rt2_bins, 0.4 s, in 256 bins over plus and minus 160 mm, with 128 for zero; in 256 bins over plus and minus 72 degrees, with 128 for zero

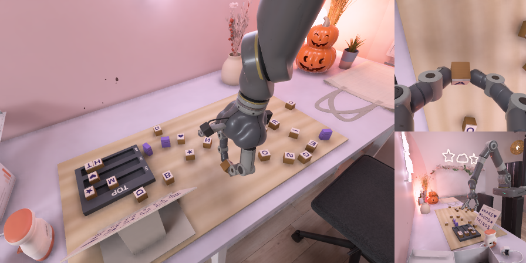R 476 -47 97, 13 12 -98, 95 -29 9, 20, tips 0 -22 176, 30 114 166, 0 21 178, -30 108 169. Base. Camera 244 214 510, 61 -44 -66, -62 -78 -5

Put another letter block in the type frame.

0 124 130 129 108 134 110 247 128 128 128 128 128 128 128 128 128 128 128 128 128 128 128
